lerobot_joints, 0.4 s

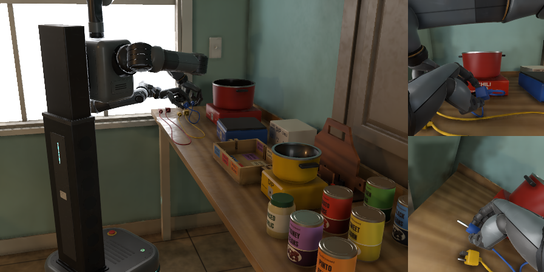R joints 76 28 -72 73 -136 88 -74, 634 -9 60, 8 9 -99, 73 -68 0, 16, tips 16 30 123, 25 63 124, 6 62 124, -14 42 57. L joints 6 24 -50 121 3 -30 57, 463 -107 98, 15 -75 -65, -86 23 -46, 10, tips 18 -28 123, 25 -64 125, 6 -45 63, -14 -43 56. Torso joints 634. Base. Camera -988 -1452 574, 73 61 -31, 65 -76 1
{"right_j1.pos": 75.9, "right_j2.pos": 28.4, "right_j3.pos": -72.0, "right_j4.pos": 73.1, "right_j5.pos": -136.3, "right_j6.pos": 88.0, "right_j7.pos": -74.0, "right_grip.pos": 16, "right_thumb_x.pos": 16.0, "right_thumb_y.pos": 30.1, "right_thumb_z.pos": 123.0, "right_index_x.pos": 25.0, "right_index_y.pos": 62.9, "right_index_z.pos": 124.2, "right_middle_x.pos": 5.6, "right_middle_y.pos": 61.8, "right_middle_z.pos": 123.7, "right_ring_x.pos": -13.5, "right_ring_y.pos": 42.3, "right_ring_z.pos": 56.5, "left_j1.pos": 5.7, "left_j2.pos": 23.9, "left_j3.pos": -49.7, "left_j4.pos": 121.0, "left_j5.pos": 2.6, "left_j6.pos": -30.2, "left_j7.pos": 56.5, "left_grip.pos": 10, "left_thumb_x.pos": 17.7, "left_thumb_y.pos": -28.2, "left_thumb_z.pos": 123.5, "left_index_x.pos": 25.0, "left_index_y.pos": -63.7, "left_index_z.pos": 124.8, "left_middle_x.pos": 5.6, "left_middle_y.pos": -44.9, "left_middle_z.pos": 63.2, "left_ring_x.pos": -13.6, "left_ring_y.pos": -43.2, "left_ring_z.pos": 56.2, "t1.pos": 633.8, "forward.pos": 0.0, "left.pos": 0.0, "turn_left.pos": 0.0}

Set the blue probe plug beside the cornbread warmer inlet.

{"right_j1.pos": 80.0, "right_j2.pos": 32.0, "right_j3.pos": -67.5, "right_j4.pos": 77.6, "right_j5.pos": -132.8, "right_j6.pos": 95.8, "right_j7.pos": -74.9, "right_grip.pos": 1, "right_thumb_x.pos": 18.8, "right_thumb_y.pos": 49.7, "right_thumb_z.pos": 116.8, "right_index_x.pos": 24.0, "right_index_y.pos": 52.9, "right_index_z.pos": 121.1, "right_middle_x.pos": 5.6, "right_middle_y.pos": 51.8, "right_middle_z.pos": 119.5, "right_ring_x.pos": -13.4, "right_ring_y.pos": 43.2, "right_ring_z.pos": 56.3, "left_j1.pos": 5.7, "left_j2.pos": 23.9, "left_j3.pos": -49.7, "left_j4.pos": 120.9, "left_j5.pos": 2.5, "left_j6.pos": -30.0, "left_j7.pos": 56.5, "left_grip.pos": 0, "left_thumb_x.pos": 25.4, "left_thumb_y.pos": -65.9, "left_thumb_z.pos": 105.6, "left_index_x.pos": 22.0, "left_index_y.pos": -28.4, "left_index_z.pos": 105.6, "left_middle_x.pos": 5.6, "left_middle_y.pos": -44.9, "left_middle_z.pos": 63.1, "left_ring_x.pos": -13.5, "left_ring_y.pos": -43.3, "left_ring_z.pos": 56.1, "t1.pos": 634.8, "forward.pos": -0.2, "left.pos": 0.0, "turn_left.pos": 0.0}
